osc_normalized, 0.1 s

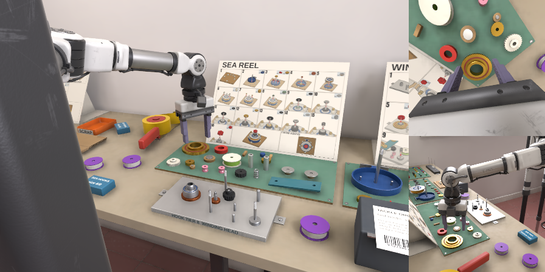R 864 -23 59, -1 -1 -100, -69 73 0, 68. Base. Camera 44 -266 411, 89 24 -38, 24 -97 -5

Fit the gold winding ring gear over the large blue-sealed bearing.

[0.029, 0.017, -0.033, 0.000, 0.000, 0.000, -0.23, 0.000, 0.000, 0.000]
